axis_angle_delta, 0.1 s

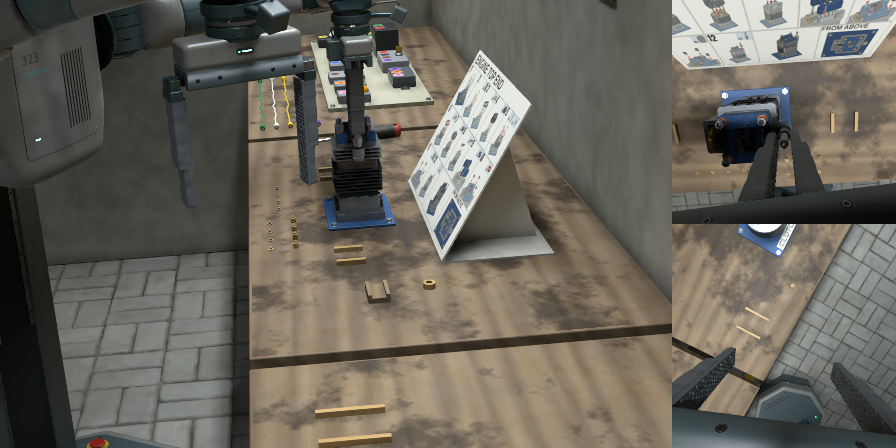R 732 -404 348, 0 1 -100, -64 -77 0, 128. L 520 323 193, 0 0 -100, 56 -83 0, 17. Base. Camera 1329 -1380 734, -42 83 -36, 90 43 -6

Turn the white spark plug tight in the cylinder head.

right position: 0.0 0.0 0.0
left position: 0.0 0.0 0.0; rotation: 0.00 0.00 1.00 36.0
base: 0.0 0.0 0.0
